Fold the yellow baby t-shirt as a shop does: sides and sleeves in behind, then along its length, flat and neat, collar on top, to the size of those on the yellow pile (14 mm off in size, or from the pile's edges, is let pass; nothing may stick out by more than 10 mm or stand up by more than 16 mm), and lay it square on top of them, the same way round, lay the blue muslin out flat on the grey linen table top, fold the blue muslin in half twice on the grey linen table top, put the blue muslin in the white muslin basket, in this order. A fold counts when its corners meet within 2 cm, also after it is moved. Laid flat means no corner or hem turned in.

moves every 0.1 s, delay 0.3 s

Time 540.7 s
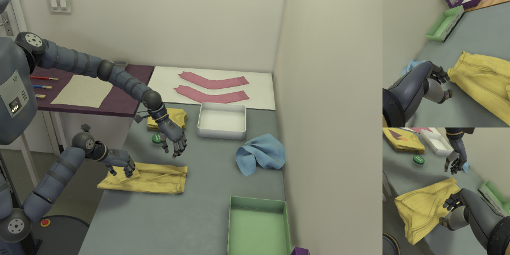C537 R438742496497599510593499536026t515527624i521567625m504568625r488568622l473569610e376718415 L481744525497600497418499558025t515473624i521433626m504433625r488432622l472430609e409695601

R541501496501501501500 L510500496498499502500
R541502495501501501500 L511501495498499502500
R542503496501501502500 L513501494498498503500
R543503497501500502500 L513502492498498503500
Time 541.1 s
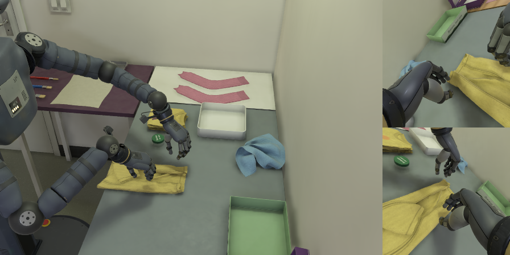C537 R457742494495599512594501535026t515527624i521567625m504568625r488568622l473569610e385713418 L486744524494600494417499556026t515474624i521433626m504433625r488432622l472430609e412695598

R543504498501500502500 L514503491499499503500
R541506499501501501500 L513505491499499503500
R536506500501501501500 L512506491498499503500
R530507500500501502500 L510506492498499503500
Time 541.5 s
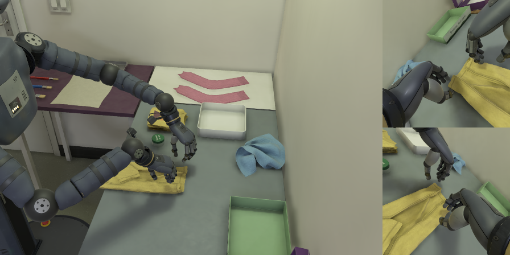C537 R476744492491599514594504535026t515527624i521567625m504568625r488568622l473569610e395708425 L491745521490599491416496555026t515474624i521433626m504433625r488432622l472430609e415694592

R521509501500501502500 L507508494499499502500
R514512501 L505510496499499502500
R509515501500501500500 L503513497
R505517501500501501500 L502515497500500501500
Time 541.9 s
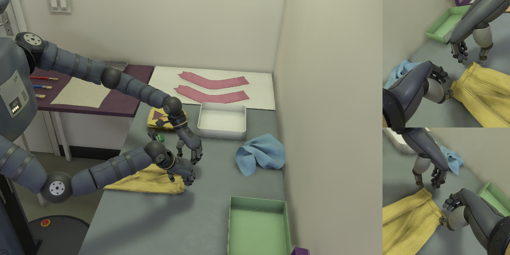C537 R491747493488598515594507534026t515527624i521567625m504568625r488568622l473569610e404701436 L496748517485598488416493554026t515474624i521433626m504433625r488432622l472430609e419694583

R502516500 L500515499
R500512500 L500512500
R499510500 L500510501
R500508500 L499508500
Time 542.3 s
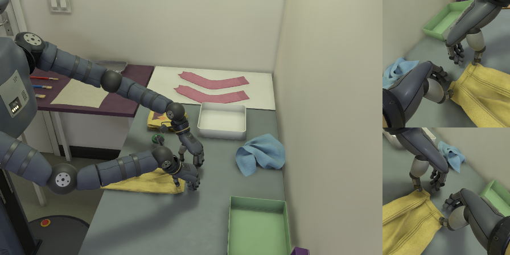C537 R494754493486598515594508533026t515527624i521567625m504568625r488568622l473569610e407698442 L497754516483598488416492553026t515474624i521433626m504433625r488432622l472430609e419695578

R500506500 L499506499
R500504500 L500504500
hold
Rm500500501r500501500 L500502500m500499501
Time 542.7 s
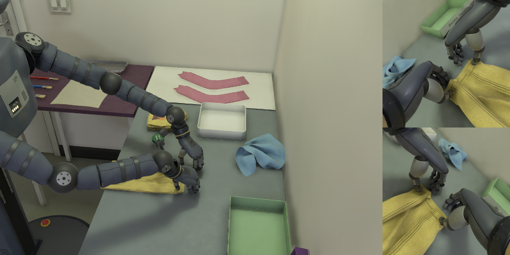C537 R494758493486598515594508533026t515527624i521567625m504568625r488568622l473569610e406699444 L497758516483598488416492553026t515474624i521433626m504433625r488432622l472430609e419696576

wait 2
Lr499499501
R499502500t500505500i500496500m500496500r500495500l500495500 Lt500495500i500506500m500503501r499504500l500505500
Rm500495500 L499502501500500501500m500504501
R498502499500500502500t500505500i500496500r500495500l500494500 L498502501500500502500t500495500i500507499m500504500r500505500l501506500
R498501499501500503500t500504500i500496500m500496500r500495500l500494500 L498502502501499503500t500496500i500507499m500505500r501505500l501506500
